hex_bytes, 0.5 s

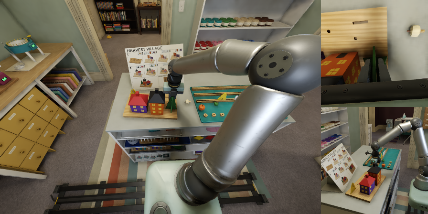R 72 498 455, -1 100 0, 100 1 -5, 16. Base. Head -2 51. Camera 590, 0 78 62, 100 0 0

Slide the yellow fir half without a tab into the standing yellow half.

8037FD5C3800800800DA4800800800800800
